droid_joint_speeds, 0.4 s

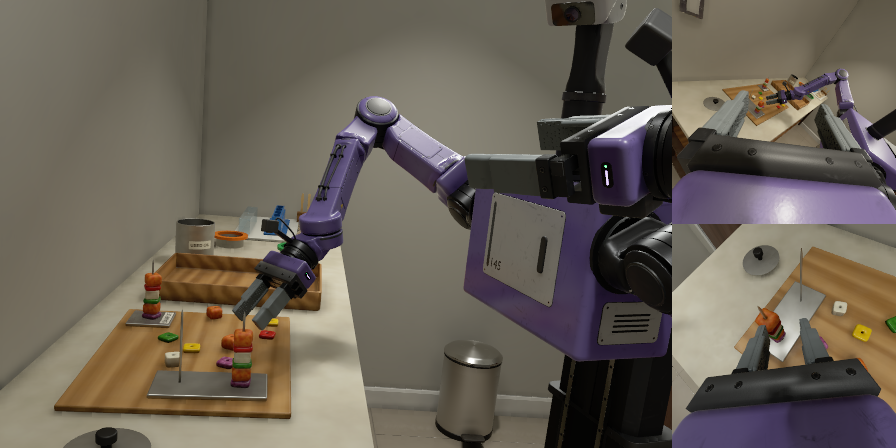R joints 137 44 26 126 24 25 86, 539 -149 126, 65 38 -66, 50 -86 0, 43. L joints 152 104 64 104 131 91 -57, 401 359 459, 34 -94 -9, -88 -35 33, 94. Torso joints 759. Base. Camera 711 815 481, -30 -94 -19, -95 29 8

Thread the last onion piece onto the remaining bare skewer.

[-0.28, 0.06, -0.17, -0.62, -0.01, -1.22, -0.13, 0.54, 0.00, 0.00, 0.00, 0.00, 0.00, 0.00, 0.00, 0.00, 0.000, 0.000, 0.000, 0.000]
